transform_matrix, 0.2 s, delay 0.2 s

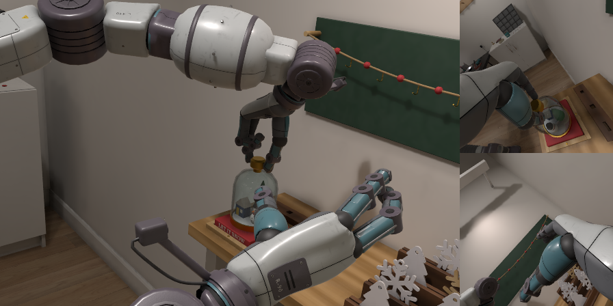R 741 -206 317, 65 75 12, 70 -65 30, 119, tips 21 -14 152, 30 130 154, 6 130 155. L 895 218 179, -1 2 -100, 33 -94 -2, 19, tips 21 -31 153, 23 -86 155, 9 -55 92. Camera 409 -632 557, 41 84 -35, 91 -41 8
right matrix: -0.308 0.697 0.647 0.741 0.112 -0.649 0.753 -0.206 0.945 0.304 0.122 0.317; gripper: 0.119; thumb: 0.021 -0.014 0.152; index: 0.030 0.130 0.154; middle: 0.006 0.130 0.155
left matrix: 0.943 0.333 -0.009 0.895 0.333 -0.943 0.022 0.218 -0.001 -0.023 -1.000 0.179; gripper: 0.019; thumb: 0.021 -0.031 0.153; index: 0.023 -0.086 0.155; middle: 0.009 -0.055 0.092

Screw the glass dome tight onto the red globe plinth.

right matrix: -0.308 0.698 0.647 0.741 0.111 -0.649 0.753 -0.206 0.945 0.304 0.122 0.317
left matrix: 0.959 0.285 -0.007 0.893 0.285 -0.958 0.023 0.217 0.000 -0.024 -1.000 0.180; gripper: 0.000; thumb: 0.023 -0.046 0.150; index: 0.025 -0.071 0.151; middle: 0.009 -0.055 0.088
